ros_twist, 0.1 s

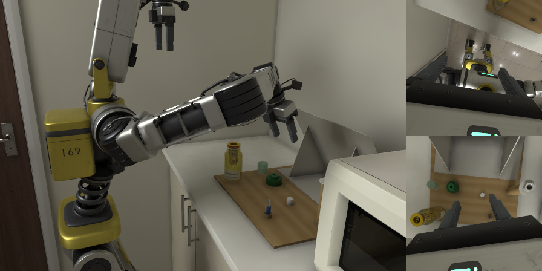R 533 -201 1150, 45 6 -89, 16 -99 1, 61. L 256 112 1406, 0 0 -100, 0 -100 0, 110. Base. Camera -68 -926 1428, 39 87 -30, 91 -41 1

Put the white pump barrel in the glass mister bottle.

right_twist: {linear: {x: 0.052, y: -0.223, z: -0.007}, angular: {x: 0.00, y: -0.05, z: -0.44}}
right_gripper: {position: 0.061}
left_twist: {linear: {x: 0.000, y: 0.000, z: 0.000}, angular: {x: 0.00, y: 0.00, z: 0.00}}
left_gripper: {position: 0.110}
cmd_vel: {linear: {x: 0.000, y: 0.000}, angular: {z: 0.00}}
